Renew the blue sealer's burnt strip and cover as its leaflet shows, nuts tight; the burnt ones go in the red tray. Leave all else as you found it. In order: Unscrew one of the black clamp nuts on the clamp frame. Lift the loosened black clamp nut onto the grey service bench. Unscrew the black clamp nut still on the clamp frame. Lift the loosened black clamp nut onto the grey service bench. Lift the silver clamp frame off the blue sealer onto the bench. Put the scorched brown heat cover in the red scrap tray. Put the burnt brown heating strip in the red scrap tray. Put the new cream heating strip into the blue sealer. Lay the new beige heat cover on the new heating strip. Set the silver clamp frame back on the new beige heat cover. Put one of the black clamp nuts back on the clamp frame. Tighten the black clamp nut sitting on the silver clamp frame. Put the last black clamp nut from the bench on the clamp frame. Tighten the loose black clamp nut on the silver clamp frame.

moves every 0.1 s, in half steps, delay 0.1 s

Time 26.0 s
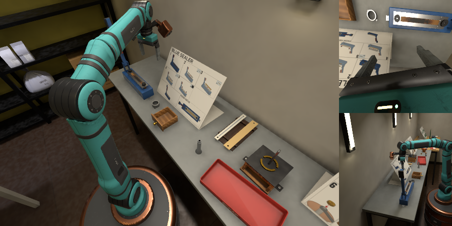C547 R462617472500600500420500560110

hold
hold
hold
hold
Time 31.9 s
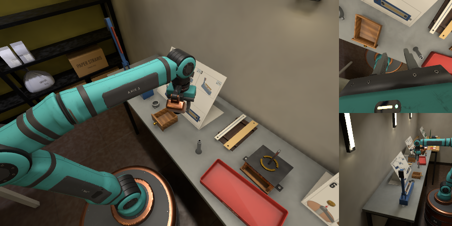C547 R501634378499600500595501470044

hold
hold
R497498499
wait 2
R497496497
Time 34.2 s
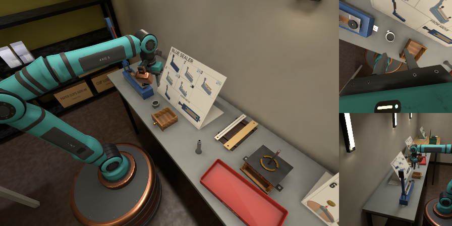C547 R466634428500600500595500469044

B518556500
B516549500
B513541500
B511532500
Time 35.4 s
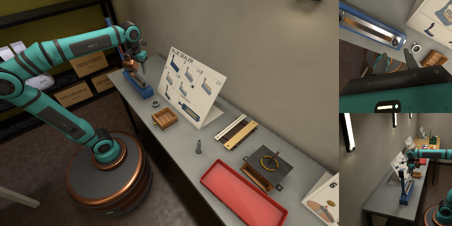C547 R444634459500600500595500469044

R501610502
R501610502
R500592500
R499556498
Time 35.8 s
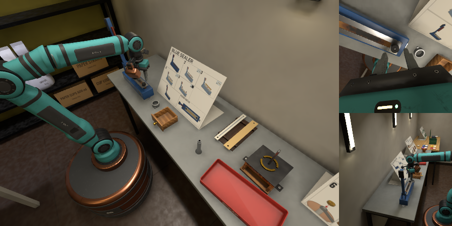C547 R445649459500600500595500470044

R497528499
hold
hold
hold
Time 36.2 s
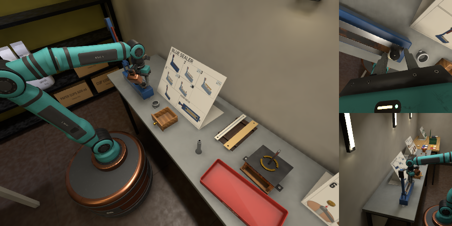C547 R445656459500600500595500469044

R499498498
R499498498500498500460
R497498499500486500460
R497498499500468500464
R499498498500430500500
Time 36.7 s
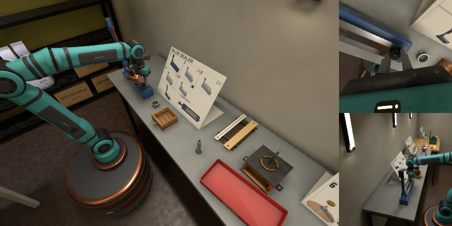C547 R444657459500600500596500471025

R499498498500394500500
R500498498500366500500
R500498498500352500500
R500498498500348500500
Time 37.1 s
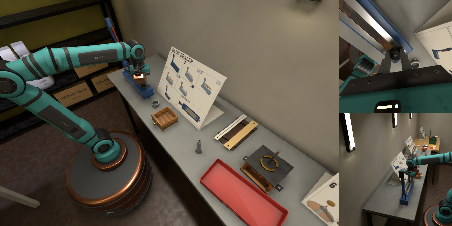C547 R444657459500600500600500506025

R499498497500346500500
R499498497500346500500
R500498497500346500500
R499498498500346500500
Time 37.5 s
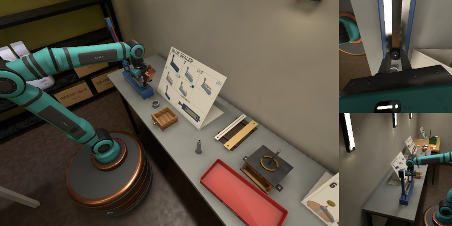C547 R444657459500600500557500582025

R499498498500346500500
R500498498500346500500
R500498498500346500500
R498498498500346500500
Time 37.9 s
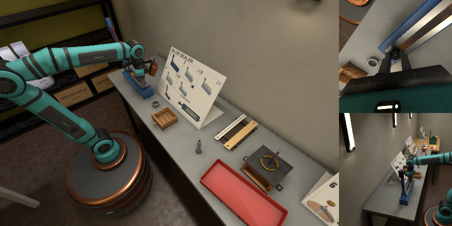C547 R444657460500600500479500598025

R499498497500346500500
R500498497500346500500
R500498497500346500500
R501498497500346500500
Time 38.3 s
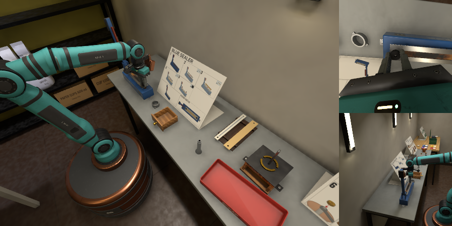C547 R444657460500600500414500551025

R499498498500346500500
R500498498500344500500
R500498498500344500500
R499498498500346500500
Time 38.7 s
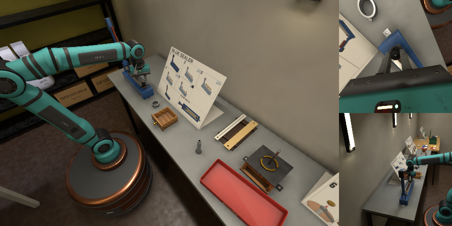C547 R444656460500600500404500472025

R499498497500346500500
R500498497500346500500
R500498497500348500500
R501498497500360500500
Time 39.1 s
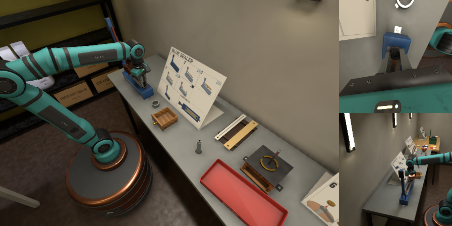C547 R444656460500600500455500411025

R499498498500378500500
R500498498500416500500
R500498498500452500500
hold
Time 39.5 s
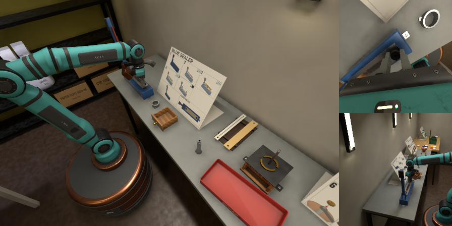C547 R444656460500600500521500402025

hold
hold
hold
R501498498500516500512
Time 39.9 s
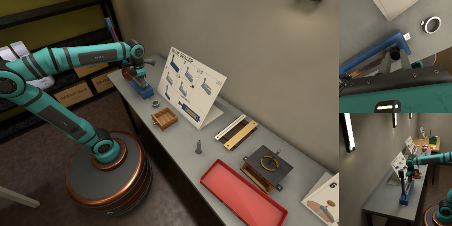C547 R444656460500600500530500405025

R501498498500536500500
R501498498500574500500
R499498498500608500500
R498498498500634500500
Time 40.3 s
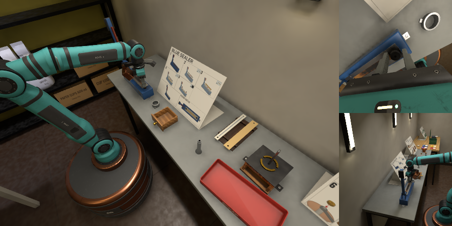C547 R445656459500600500516500401037

R498498498500646500500
R498498498500650500500
R497498499500650500500
R499498498500652500500
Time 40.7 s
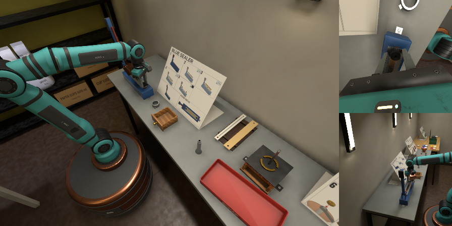C547 R444656459500600500446500416037

R499498499501652499500
R498498499501652498500
R498498499500652500500
R498498500500650500500
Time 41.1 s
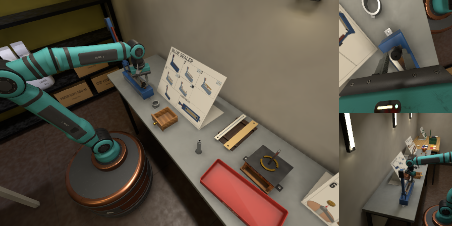C547 R444656459500600500402500481037

R500498500500652500500
R500498498500652500500
R499496498500652500500
R499498498500652500500
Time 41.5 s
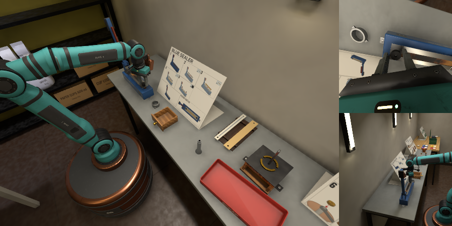C547 R444656459499600500413499549037

R499498499500650500500
R498498499498650499500
R498498499498650499500
R498498500498652500500
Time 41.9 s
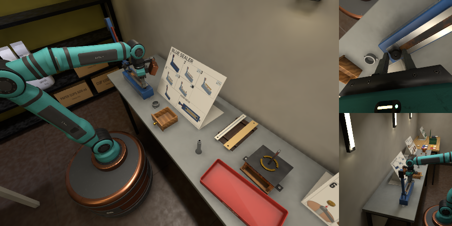C547 R445656459500600501485499599037

R498498500500652500500
R498498499500652500500
R499498498500652500500
R499498498500652500500
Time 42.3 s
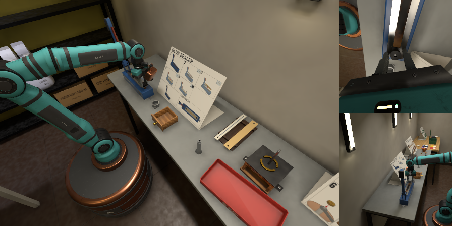C547 R444656459500600500561500580037

R498498499500650500500
R498498499500644500500
R498498499500630500500
R500498498500596502500
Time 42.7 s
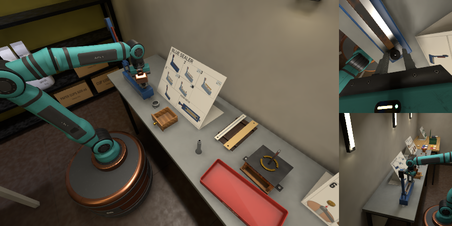C547 R444656459500600500598500522037

R500498498500558502500
hold
R498498499500508500500
hold
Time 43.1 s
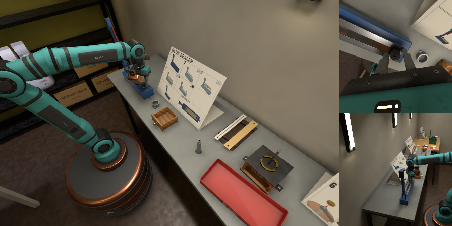C547 R445656459500600500596500470037

hold
R498498501500486500464
R498498501500468500500
R500498500500428500500
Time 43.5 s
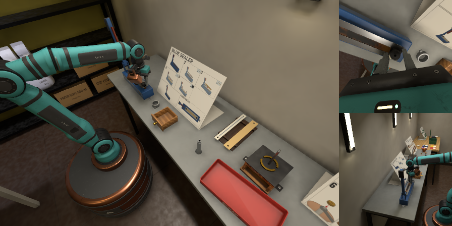C547 R444656459500600500596500471037

R499498498500392500500
R500498498500366500500
R500498498500352500500
R498498498500348500500
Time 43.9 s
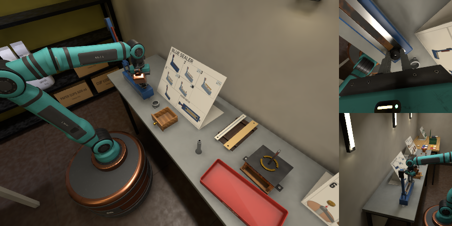C547 R444656459500600500599500516025

R498498499500346500500
R498498499500346500500
R499498499501346499500
R499498498502346499500
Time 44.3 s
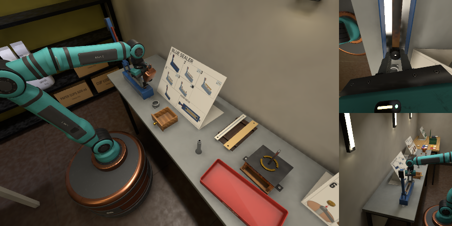C547 R444656459500600500556500583025

R499498498502346499500
R498498498502346500500
R498498498502346500500
R498498498502346500500
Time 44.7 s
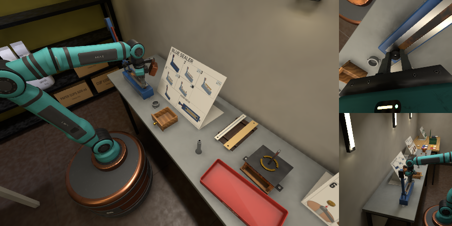C547 R444656460500600500478500598025

R499498497500346500500
R500498497500346500500
R499498499500346500500
R499498498500346500500
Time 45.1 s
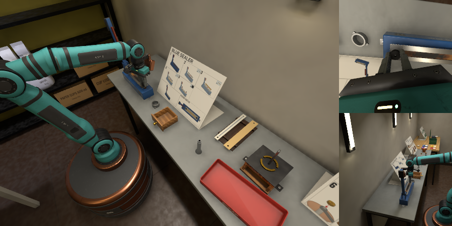C547 R444656460500600500414500551025

R499498496500346500500
R500498498500346500500
R498498498500346500500
R499498498500346500500
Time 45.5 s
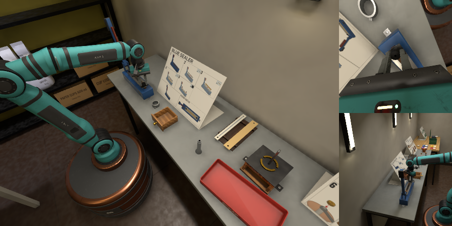C547 R444656460500600500404500472025

R499498497500346500500
R500498497500346500500
R500498497500348500500
R501498497500360500500
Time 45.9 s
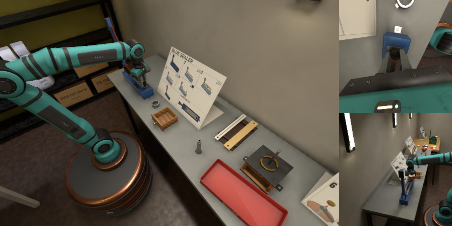C547 R444656460500600500455500411025

R499498498500378500500
R500498498500416500500
hold
R500498498500480500500
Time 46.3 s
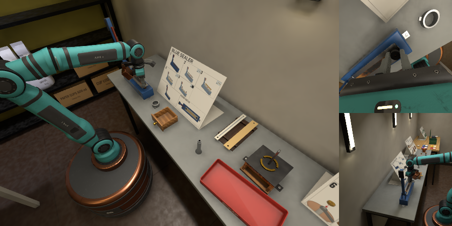C547 R444656460500600500516500401025

hold
hold
hold
R501498498500516500511
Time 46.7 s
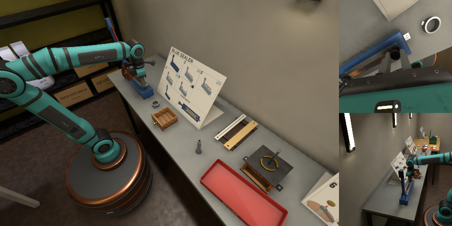C547 R444656459500600500530500405025

R501498498500536500500
R501498498500574500500
R498498500500608500500
R498498500500634500500
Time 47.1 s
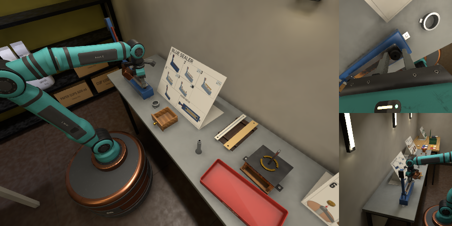C547 R444656459500600500516500401036

R498498498500646500500
R498498498500650500500
R499498498500652500500
R499498498500652500500
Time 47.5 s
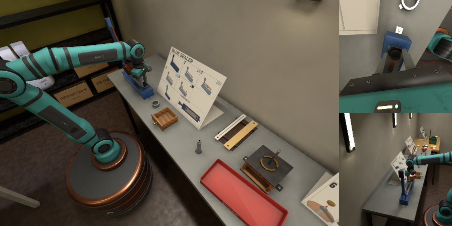C547 R444656459500600500446500416036

R499498499500652500500
R498498499500652500500
R498498499501650498500
R498498500500650498500
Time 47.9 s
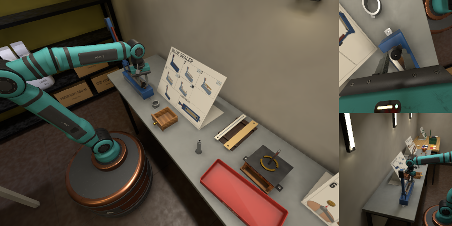C547 R444656459499600500402499481036

R498498498500650498500
R498498498500652500500
R499498498500652500500
R499498498500652500500
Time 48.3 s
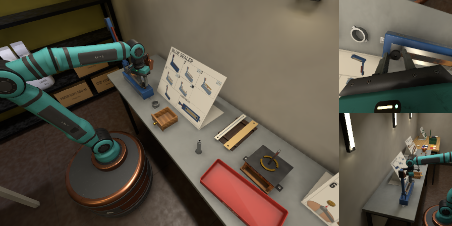C547 R444656459500600500418500557036

R499498499500652500500
R498498499500652500500
R498498499500652500500
R498498500500652500500
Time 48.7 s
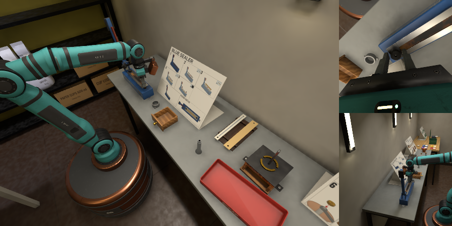C547 R444656459500600500475500597036

R498498500500652500500
R500498498500652500500
R499498498500650500500
R499498498498650501500
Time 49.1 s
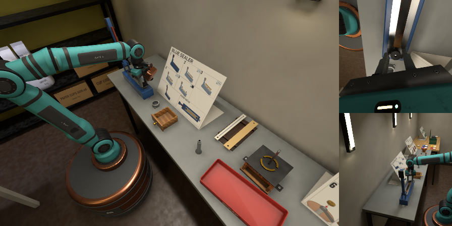C547 R444656459500600501552500585036

R498498499499650502500
R498498499499644502500
R498498499500632500500
R498498498500596500500
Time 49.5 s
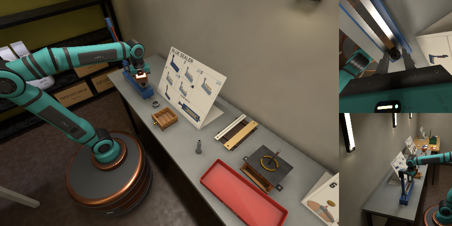C547 R444656459500600500599500512036

R500498498500558500500
hold
hold
hold
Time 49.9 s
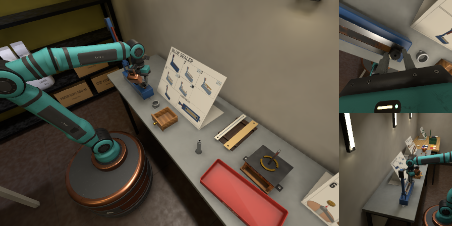C547 R444656459500600500596500472036

hold
R498498501500486500464
R498498501500466500500
R498498501500428500500
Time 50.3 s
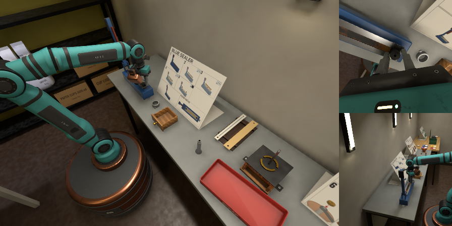C547 R444656459500600500596500470034

R499498498500392500500
R500498498500366500500
R498498500500352498500
R498498500500348498500
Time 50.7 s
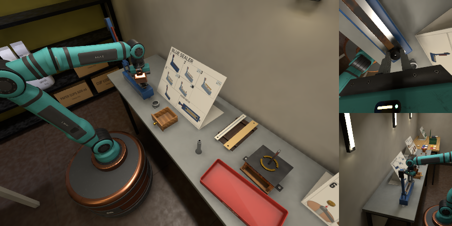C547 R444656459499600500597501526025

R498498499501346498500
R498498499501346498500
R499498499501346499500
R499498498502346499500
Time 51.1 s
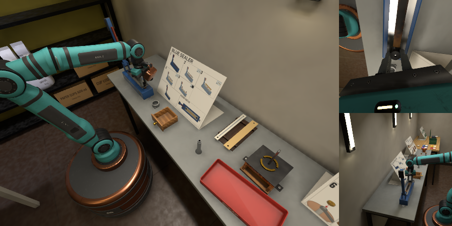C547 R444656459500600500556500583025

R497498499502346499500
R498498498502346500500
R498498498502346500500
R498498498502346500500
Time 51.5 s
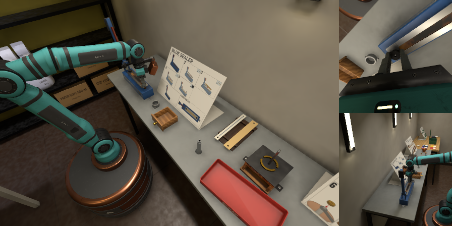C547 R444656460500600500468500595025

R498498499502346501500
R498498499500346500500
R499498499500346500500
R499498498501346502500
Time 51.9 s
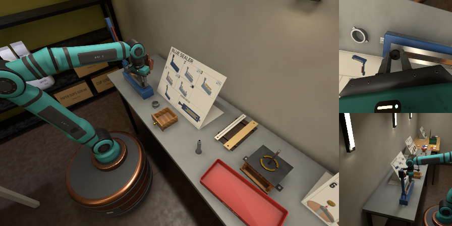C547 R444656460500600500409500542025

R499498498501346502500
R498498498500346500500
R498498498500346500500
R499498498500346500500
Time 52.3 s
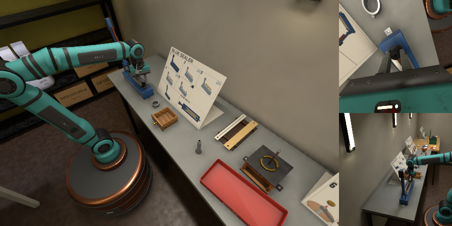C547 R444656460500600500407500462025

R499498497500346500500
R500498497500346500500
R499498498500348500500
R499498498500360500500
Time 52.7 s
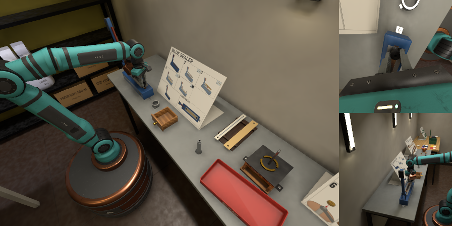C547 R444656460500600500464500407025

R499498498500378500500
R500498498500416500500
R500498498500452500500
hold
